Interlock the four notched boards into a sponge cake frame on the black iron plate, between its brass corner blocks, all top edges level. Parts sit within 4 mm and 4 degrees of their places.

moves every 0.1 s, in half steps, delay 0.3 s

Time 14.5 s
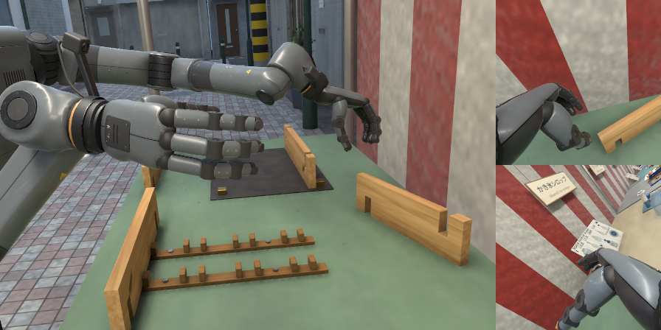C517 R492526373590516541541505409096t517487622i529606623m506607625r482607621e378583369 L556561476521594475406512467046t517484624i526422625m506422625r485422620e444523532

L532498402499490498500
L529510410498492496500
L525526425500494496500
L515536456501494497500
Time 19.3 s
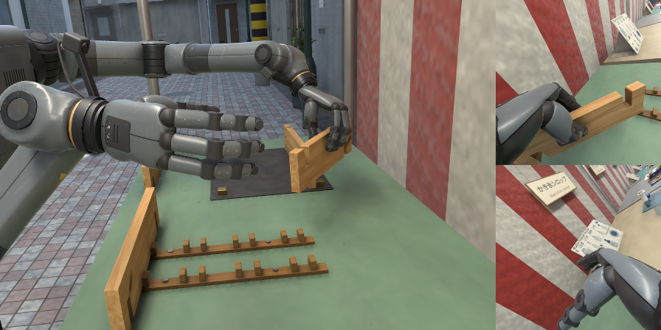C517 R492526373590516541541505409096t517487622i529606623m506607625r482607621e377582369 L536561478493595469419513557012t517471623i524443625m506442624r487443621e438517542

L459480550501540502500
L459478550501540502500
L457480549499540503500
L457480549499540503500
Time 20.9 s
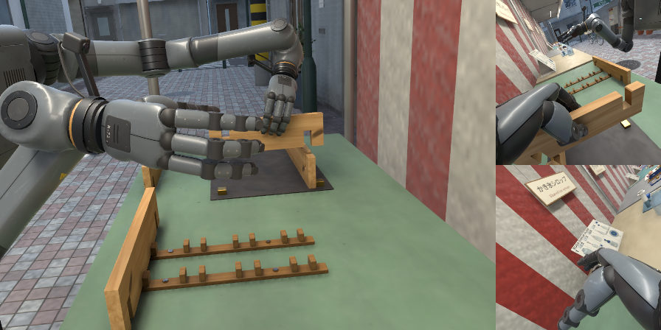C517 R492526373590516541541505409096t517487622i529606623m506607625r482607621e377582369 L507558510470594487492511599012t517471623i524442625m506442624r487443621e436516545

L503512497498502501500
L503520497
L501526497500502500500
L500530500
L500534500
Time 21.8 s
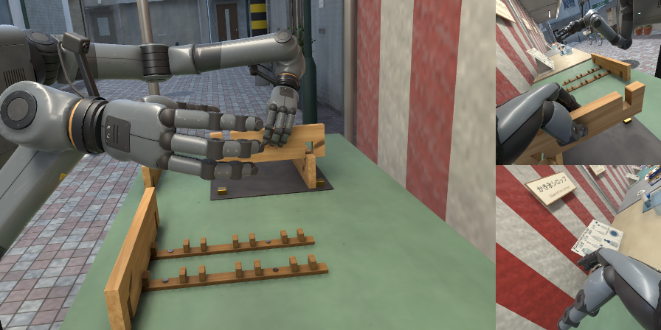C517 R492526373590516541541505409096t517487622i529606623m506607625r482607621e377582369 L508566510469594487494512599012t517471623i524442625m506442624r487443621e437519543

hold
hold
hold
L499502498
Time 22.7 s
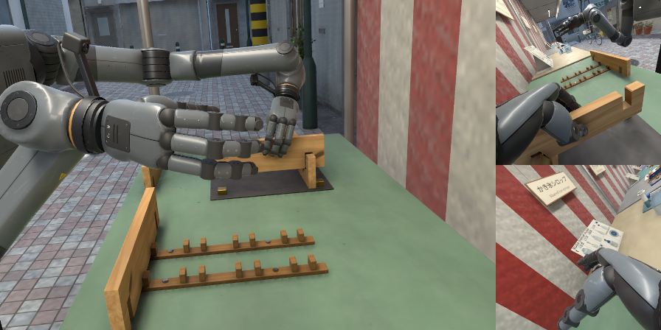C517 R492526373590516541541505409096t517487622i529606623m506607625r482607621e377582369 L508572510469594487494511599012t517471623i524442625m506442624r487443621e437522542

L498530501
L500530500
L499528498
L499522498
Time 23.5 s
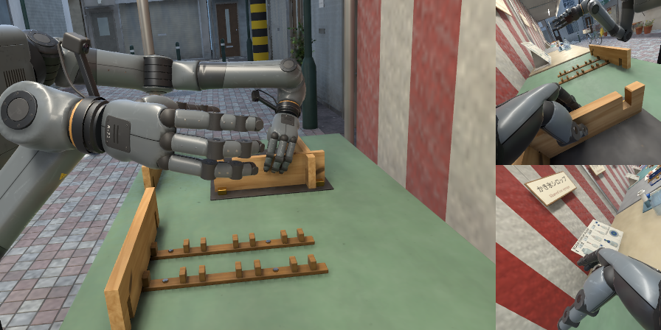C517 R492526373590516541541505409096t517487622i529606623m506607625r482607621e377582369 L508582509469594487493511599012t517471623i524442625m506442624r487443621e438526539

R507494492485494505500 Lt501490497i500505498m500501499r500502499
R512490488478490506500 L500498500t500501500i500499500m500499500r500499500
R513488485472488506500 Lt500501500i500499500m500499500r500499500
R515488484468488508500 Lt500501500i500498500m500498500r500498500
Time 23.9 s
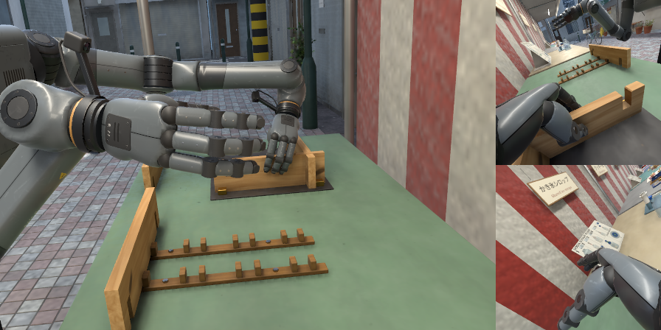C517 R493526372589518542542502409096t517487622i529606623m506607625r482607621e378582368 L508583509469594487494511599012t517471623i524442625m506442624r487443621e438526539

R516486486467488509500 L500494500t500501500i500498500m500498500r500497500
R517486485467488509500e522466433 L500478500t500504499i501493499m500494500r499493500
R517488485467488509500 L497458499500498500500t500509500i501488500m500489501r499491499e494478516
R515488484468488508500 L493438494500490500500t500512500i502484500m500485501r499487500e480468533
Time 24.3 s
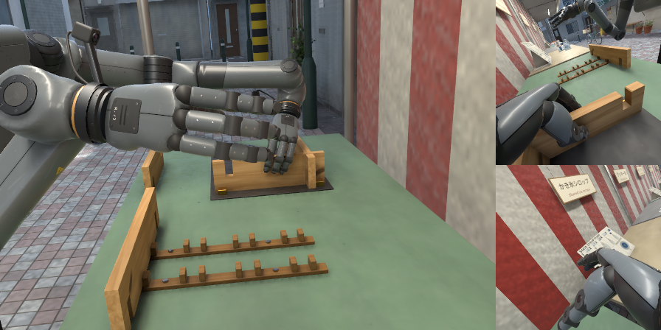C517 R496524369584532544550486415096t517487622i529606623m506607625r482607621e382578356 L508582509469594488493511599017t517474624i525440625m506440624r486441621e438526539

R514486487468486508500 L485430487499482498500t500508500m500488500r499489500
R514486487467486509500 L472438473497474499500m500493500r499490500
R516486486467488509500 L457450460497468499500
R516488486467488509500 L451460452497464499500
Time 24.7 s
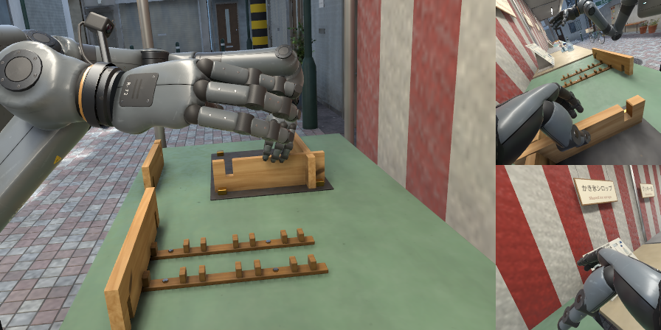C517 R499522366577548542559469426096t517487622i529606623m506607625r482607621e386571343 L507572508470594486489511599041t517483624i526425625m506427625r485429621e436522543

R516488486468488508500 L448468449497464499500
R516488486468488508500 L446472446497466499500t500499500
R518488487468488508500 L446472446497466499500
R518490487467486509500e512444464 L449472447497464499500
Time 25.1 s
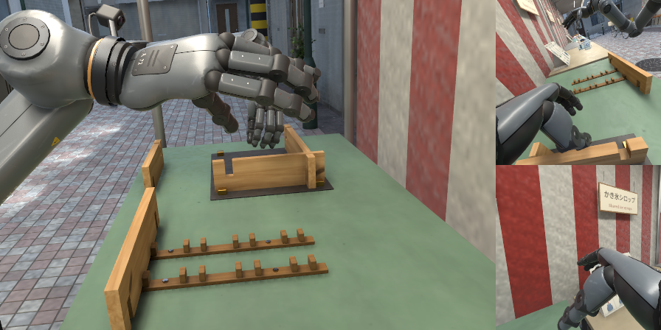C517 R503520363569563535569457441096t517487622i529606623m506607625r482607621e390561332 L498562500475594479466512593047t517485623i526422625m506422625r485422621e422516556

R516490488467486509500e511442466 L449474447497464499500
R516490488468488508500e511446471 L446476446497466499500
R516492488468488508500e513448476 L447478447498466501500
R518494487467488509500 L450486450498468501500
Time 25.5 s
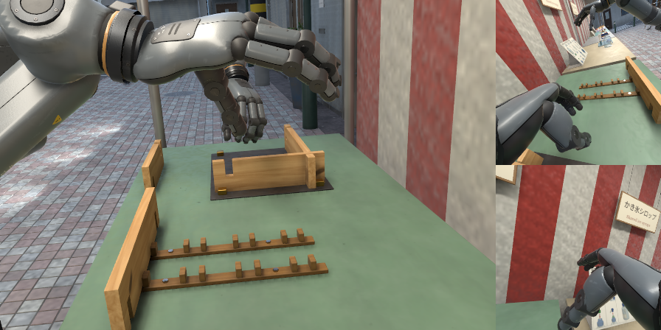C517 R507518359562575525577450461096t517487622i529606623m506607625r482607621e393551324 L487556488482594472443513581046t517484623i526422625m506422625r485421621e407505563

R516494488468488508500 L454494453499472498500
R513498490475490507500 L469504466497482499500e479494503
R510502493481492507500 L484512479498492501500e492528510
R510502493485494505500 L492518488498496501500e499562512
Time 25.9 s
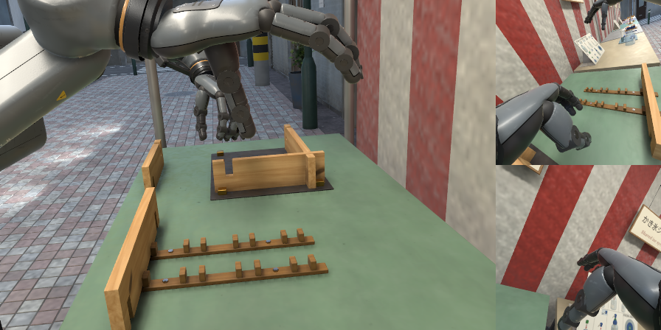C517 R510517356555583511583448481096t517487622i529606623m506607625r482607621e395539319 L476552476490594468425514564046t517484623i526422625m506422625r485421621e397493564

R509504496486494504500 L497512499499494498500e492570510
R507508497487494501500 Le490544507
R503510497492496502500 L499500503500498500500
hold
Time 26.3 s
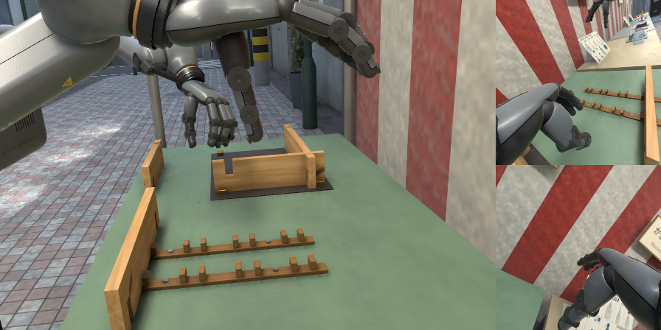C517 R512518354551586502586450493096t517487622i529606623m506607625r482607621e397532317 L473554472492594466421515559046t517484623i526422625m506422625r485421621e394498565

hold
hold
hold
R500498500
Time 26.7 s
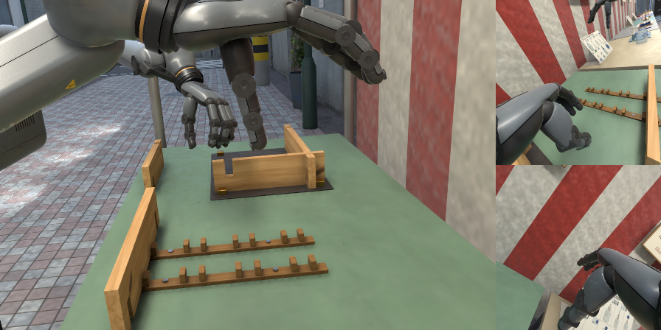C517 R513519353550587499587450498096t517487622i529606623m506607625r482607621e397531316 L473554472493594466420515558046t517484623i526422625m506422625r485421621e393504566

hold
B501500507
B503500521
R502500504 Le500514500 B506500538
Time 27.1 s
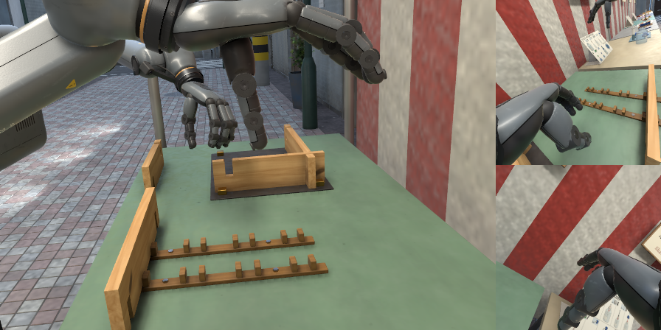C517 R513519353550587499587450498096t517487622i529606623m506607625r482607621e397531316 L473555473493594466420515558046t517484623i526422625m506422625r485421621e393504566

L502500504 B508500553
Le498508501 B509501563
R502500504 L500500504 B510501570
Le495508503 B510501571
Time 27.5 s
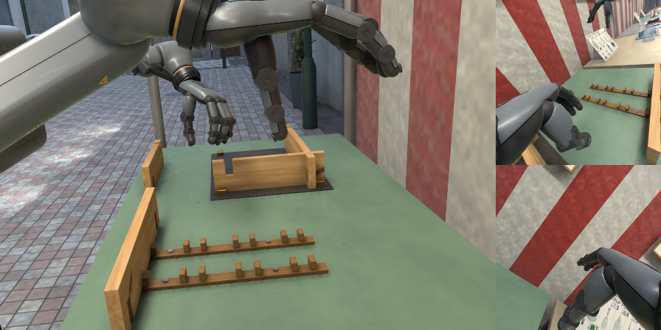C517 R521519365550587503587450504096t517487622i529606623m506607625r482607621e405531318 L472554480496594466416515552046t517484623i526422625m506422625r485421621e387505568

R498498501499500498500 B510501569
B510501564
B509501555
B506500542
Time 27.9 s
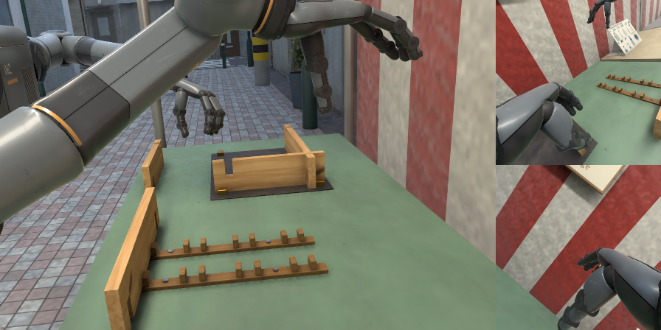C517 R537519400548587513584450522096t517487622i529606623m506607625r482607621e433531330 L465554503503594466407515533046t517484623i526422625m506422625r485421621e365506571

R500500496 B504500526
L498498496e500492500 B502500511
R498500492 L502498495e504474500 B500500510
R500500496 Le503480501 B500500524
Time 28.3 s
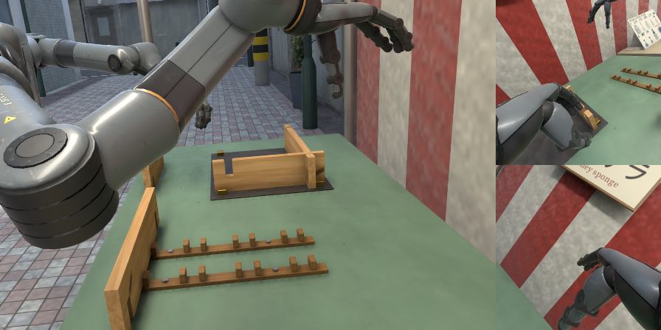C517 R545519428546587520579450535096t517487622i529606623m506607625r482607621e454531344 L458555519508594466403515519046t517484623i526422625m506422625r485421621e346507570

R499500503 L498498501e500512500 B500500544
Le496520500 B500500559
B500500566
R497498503 B500500565
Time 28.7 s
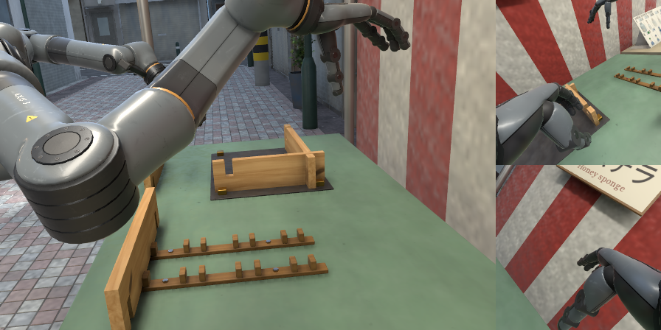C517 R545519436545586523577450539096t517487622i529606623m506607625r482607621e458531348 L454554522510594467402515514046t517484623i526422625m506422625r485421621e342504569

B500500557
B500500544
R501500497 B500500527
R501500497
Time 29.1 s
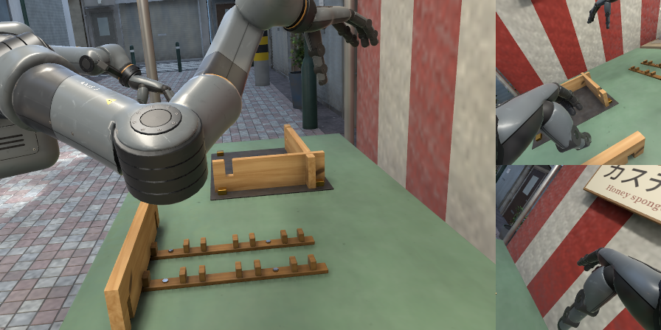C517 R543519471540587530569450553096t517487622i529606623m506607625r482607621e474531366 L436554538516594469401515495046t517484623i526422625m506422625r485421621e318506561

R502500495 L503500497e503480501
L503500497e503484501
Le500494500
hold
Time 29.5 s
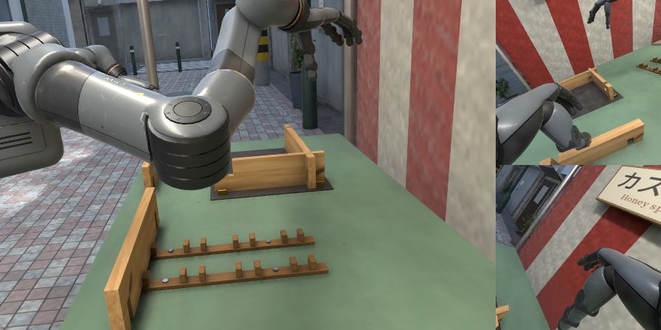C517 R540519483538587533565450557096t517487622i529606623m506607625r482607621e481531376 L430554542518594470402515488046t517484623i526422625m506422625r485421621e307506556

hold
hold
hold
L498522501t500499500i500501500m500501500r500501500
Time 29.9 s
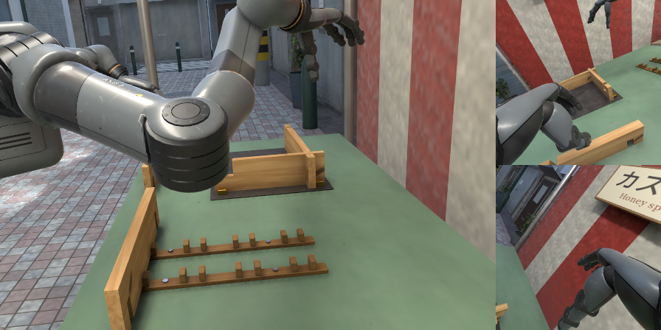C517 R540519481538586533565450557096t517487622i529606623m506607625r482607621e480531375 L430554542518594471402515488046t517484623i526422625m506422625r485421621e308504557

L496544502t500495500i500505500m500505500r500505500
L495554503
L495552504500498500500t500496500i499505500m500505500r500505500
L497552503t500497500i499506500m500505500r500505500
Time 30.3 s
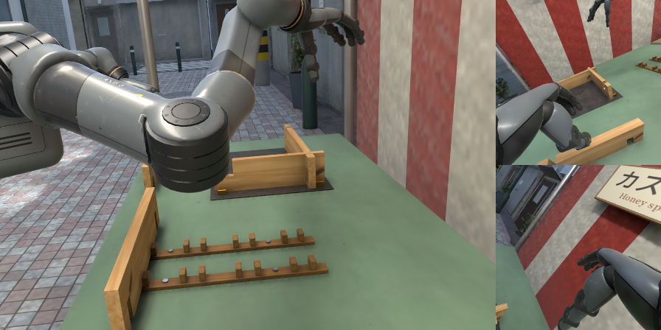C517 R541519481538586533565450557096t517487622i529606623m506607625r482607621e480531375 L430558542518594471402515488045t517484623i526422625m506423625r485422621e308505557

L498552501t500497500i499506500m500505500r500505500
L498560501t500497500i499506500m500505500r500505500
L498564501t500496500i499506500m500505500r500505500
L498552501i499506500m500505500r500505500
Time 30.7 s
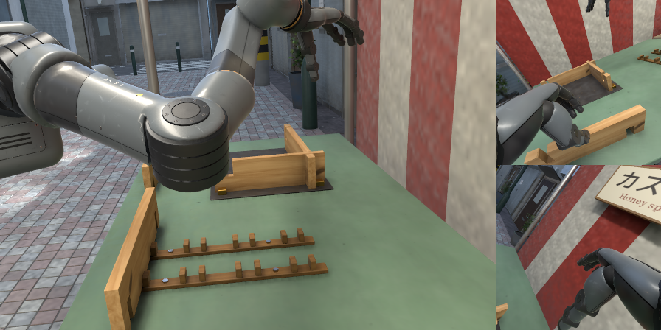C517 R540519481538586533565450557096t517487622i529606623m506607625r482607621e480531375 L429569543518594471402515487033t517479623i526430625m506430625r485429621e308512557

L498536501t500496500i499506500m500505500r500505500
L499520498t500496500i499506500m500505500r500505500
Lt500496500i499506500m500505500r500505500
Lt500496500m500505500r500505500
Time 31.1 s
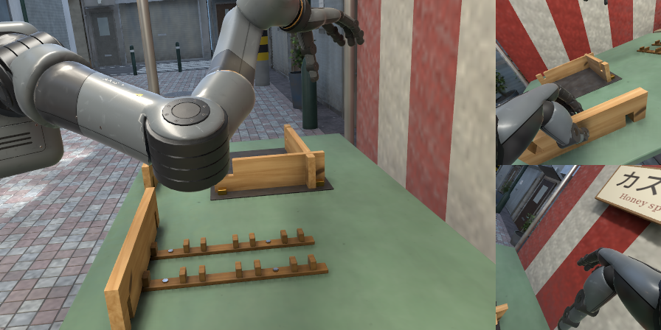C517 R540519482538587533565450557096t517487622i529606623m506607625r482607621e480531375 L429581543518594471402515487022t517475623i525437625m506436625r486435621e308522556

Lt500501500i500501499m500503500r500505500
Lt501487496i499509496m500503498r501508500
Lt503473490i499516493m500506496r500504499
Lt504463484i498520491m500508495r500506498
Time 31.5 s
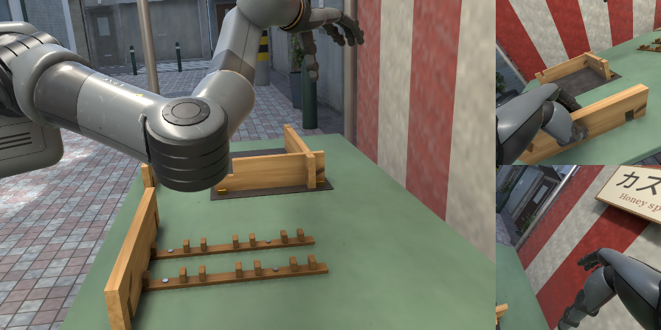C517 R540519481538586533565450557096t517487622i529606623m506607625r482607621e480531375 L429583543518594471402515487015t517473624i524442626m506441625r486440621e308524556

Lr501507497
Lt504465485i498521491m500508496r500506498
hold
L500498500
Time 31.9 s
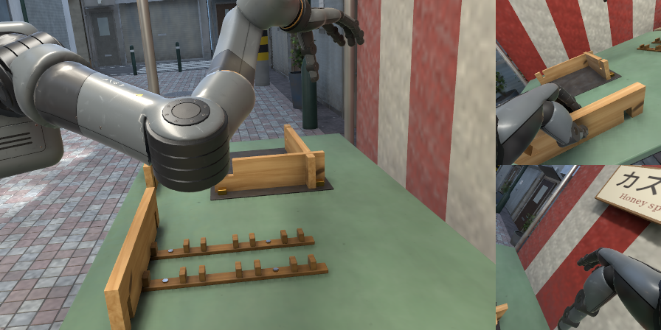C517 R541519481538587533565450557096t517487622i529606623m506607625r482607621e480531375 L429583543518594471402515487012t517471623i524443625m506442624r487443622e308524556

hold
hold
L503480501500496500500
L506460504500490500500
L519454513500480500500
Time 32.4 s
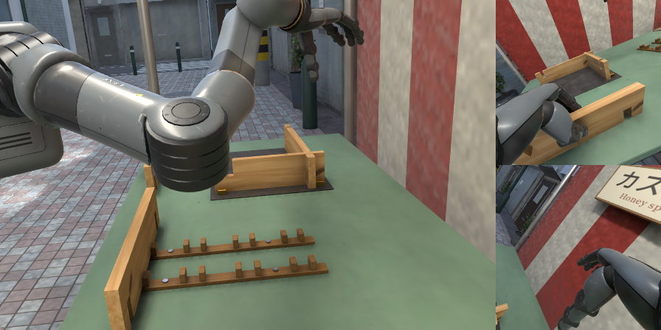C517 R541519481538586533565450557096t517487622i529606623m506607625r482607621e480531375 L429583543518594471402515487012t517471623i524443625m506442624r487443622e308524556

L536454521500470500500
L549460530500466500500m500508497r500507497
L556468536500464500500
L561472536500462500500
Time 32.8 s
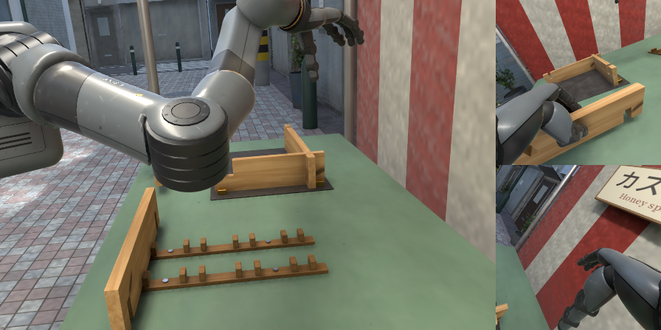C517 R540519481538586533565450557096t517487622i529606623m506607625r482607621e480531375 L432575545521594472404515477012t517471623i524443625m506442624r487443622e308524556

L560476534500462500500
L560478534500464500500
L561478536501464502500
L562476535501464502500
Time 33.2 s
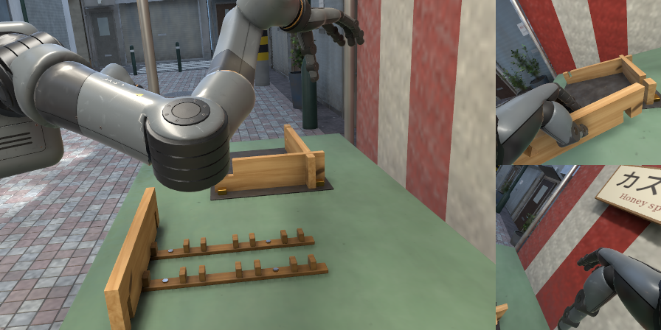C517 R541519482538587533565450557096t517487622i529606623m506607625r482607621e480531375 L444568552527594478414514451012t517471623i524443625m506443624r487444621e318536557

L562478535500464500500
L562478535500464500500
L561478536500462500500
L561478536500462500500e589496501
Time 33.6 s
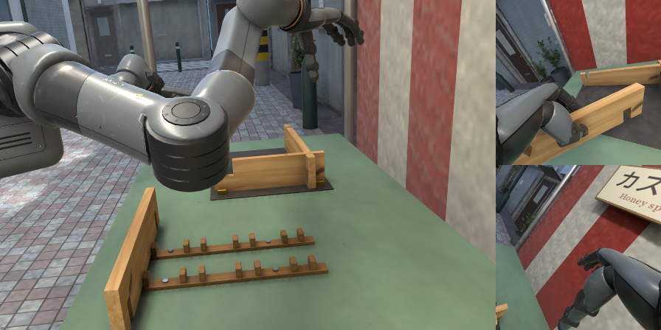C517 R541519482538587533565450557096t517487622i529606623m506607625r482607621e480531375 L458563560531594486430513430012t517471623i524443625m506443624r487444621e335545559

L561478536501464502500
L562476535503464501500
L562478535500464500500
L562478535500464500500
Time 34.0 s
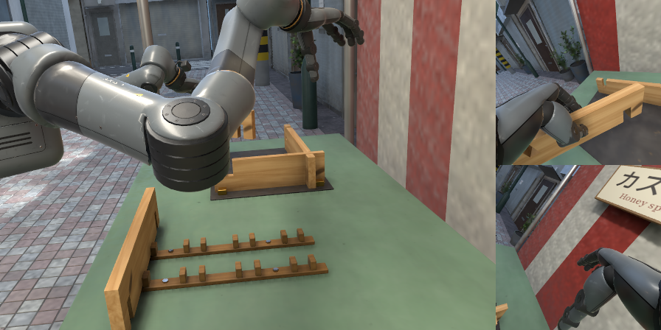C517 R541519481538587533565450557096t517487622i529606623m506607625r482607621e480531375 L471559568534594494452512413012t517471623i524443625m506443624r487444621e354546560

L562478535500464500500
L562480535501464502500
L562486535501464502500e589456470
L560498534502466499500e582456464
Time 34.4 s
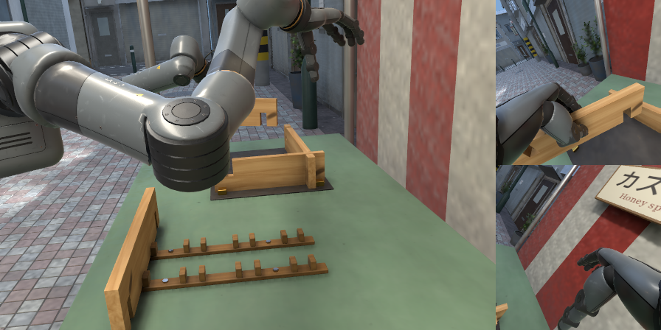C517 R541519481538587533565450557096t517487622i529606623m506607625r482607621e480531375 L485554576533594503477511403012t517471623i524443625m506443624r487444621e374543557

L550512532502468499500
L529526520500480500500
L510532507500492500500
L499524503
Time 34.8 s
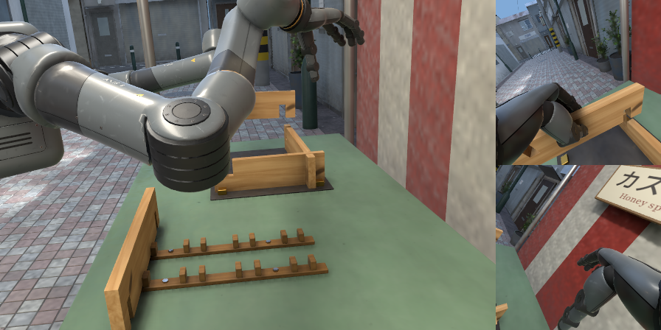C517 R541519481538586533565450557096t517487622i529606623m506607625r482607621e480531375 L498553584531595511502511401012t517471623i524443625m506443624r487444621e393534550

hold
hold
hold
L501504497501504497500
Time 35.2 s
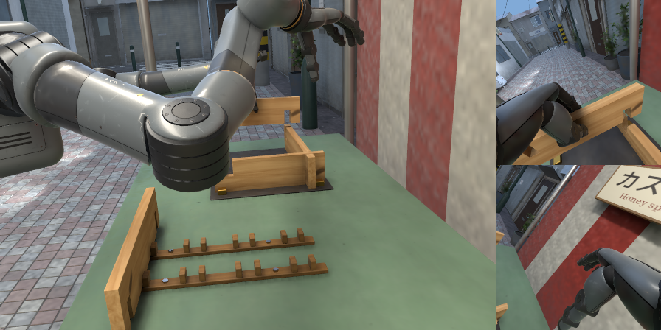C517 R541519481538587533565450557096t517487622i529606623m506607625r482607621e480531375 L501558586530595513509510401012t517471623i524443625m506443624r487444621e399533545

L502512495501508493500
L501522497502506495500
L499528498
L499534498m500506497
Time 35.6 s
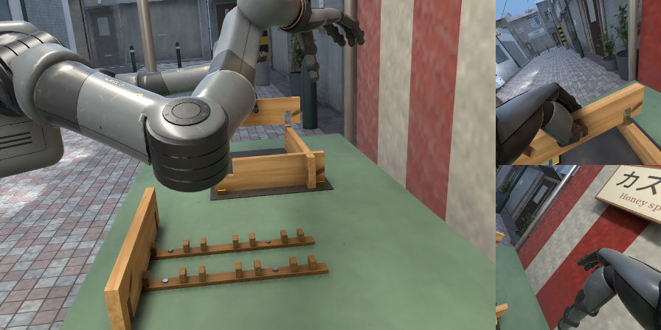C517 R541519481538587533565450557096t517487622i529606623m506607625r482607621e480531375 L501559586531594513507511401012t517471623i524443625m506443624r487444621e398533546

L500536500
L500532500
L499524498
hold
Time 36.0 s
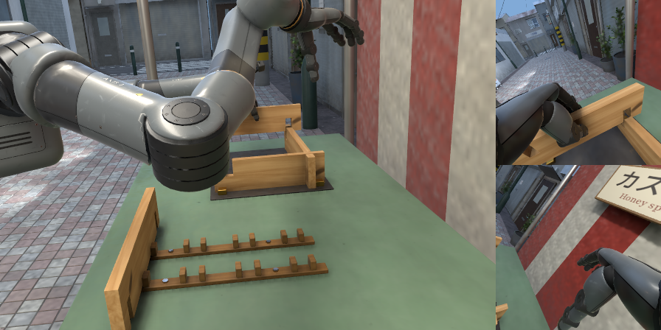C517 R541519481538587533565450557096t517487622i529606623m506607625r482607621e480531375 L501566585533594513506511401012t517471623i524443625m506443624r487444621e396537546

L498502501
hold
hold
L498504501
